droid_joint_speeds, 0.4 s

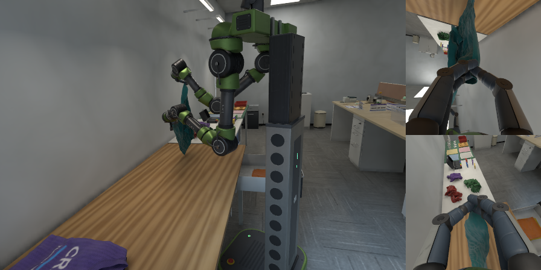R joints -26 44 100 -54 -92 139, 660 -166 1346, 18 -86 -48, -98 -22 1, 0, tips 0 -5 145, 12 -2 146, -12 4 147. L joints -5 -2 123 5 -52 -110, 598 73 1107, 54 -72 -44, 79 61 -4, 0, tips 0 2 144, 12 0 146, -12 -4 147. Torso joints 698. Base. Camera -444 1118 1411, 58 -77 -27, -80 -59 -6

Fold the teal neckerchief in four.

[0.05, -0.29, 0.53, 0.55, -0.03, -0.27, 1.00, 0.000, 0.000, 0.000, 0.000, 0.000, 0.000, 0.000, 0.000, 0.000, 0.26, 0.43, -0.11, 0.25, -0.49, -0.28, 1.00, 0.000, 0.000, 0.000, 0.000, 0.000, 0.000, 0.000, 0.000, 0.000, 0.000, 0.000, 0.000, 0.000]
